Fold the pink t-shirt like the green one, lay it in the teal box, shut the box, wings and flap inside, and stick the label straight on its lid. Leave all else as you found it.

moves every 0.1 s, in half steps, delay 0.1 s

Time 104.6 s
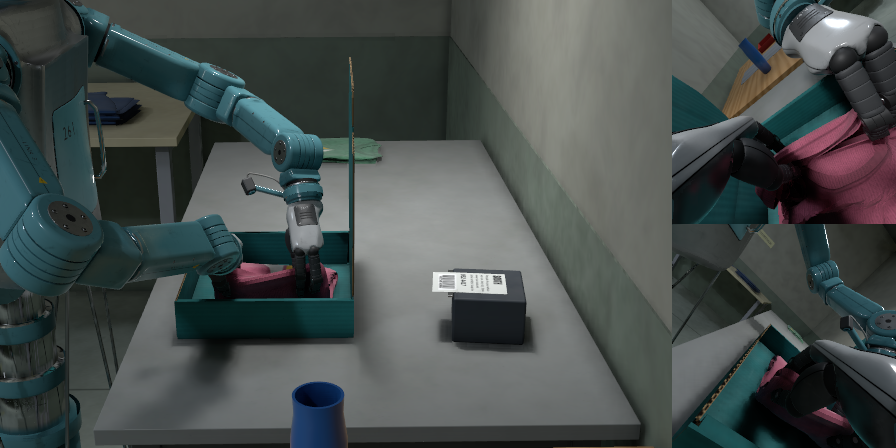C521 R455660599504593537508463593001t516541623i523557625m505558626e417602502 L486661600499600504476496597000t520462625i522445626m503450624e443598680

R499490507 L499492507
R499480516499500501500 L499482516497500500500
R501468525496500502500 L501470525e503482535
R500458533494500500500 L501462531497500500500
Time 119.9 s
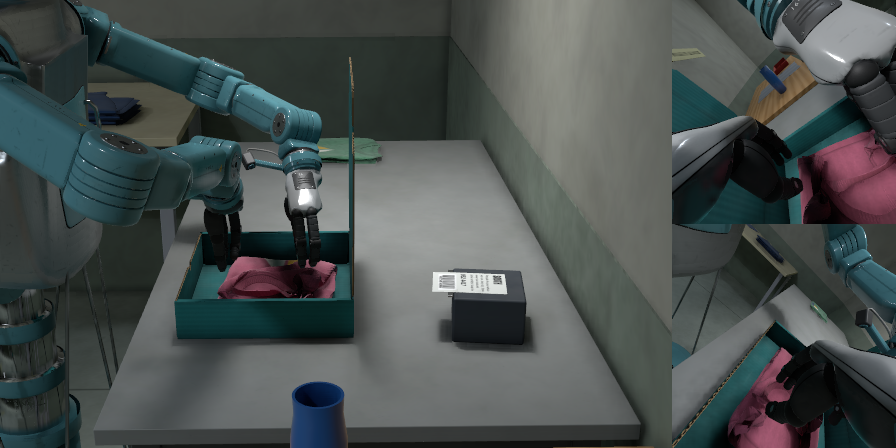C521 R454648601500600501509499600030t515525624i521570625m504570625e435585509 L486648601503599488479513597031t515476625i521430625m504430625e442597690

R501526517497500500500t501498500i500502500m500501500 L503526514504502501500t500502500i500499500m500499500e500500500
R502528515497500500500 L502526513503502500500m500499500
R501530514497500500500t500498500m500502500 L502526513503502500500i500499500m500499500
R501530511497500500500t500499500 L500528508504502501500i500499500m500499500
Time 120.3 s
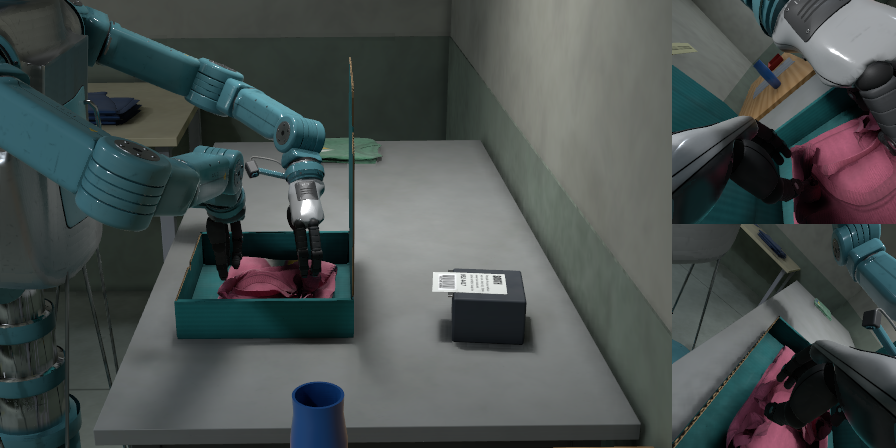C521 R454654605500600498509502600033t515523624i521571625m504571625e437588514 L487653605502600491480509598033t515477625i521429625m504429625e442597690

R500530506497500500500 L502530504
R500530503 L501530501
R500530500 L500528500
R500524500 L500524500
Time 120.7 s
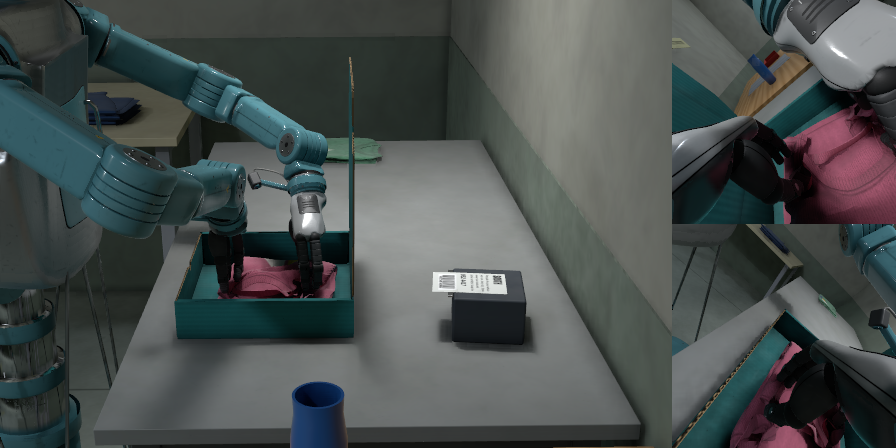C521 R454660606499600497509503600035t515522624i521572625m504572625e437592517 L487660606501600493481507598035t514478625i521428625m504428625e441600688

R500518500 L500518500
R500510500
hold
Lt501500500
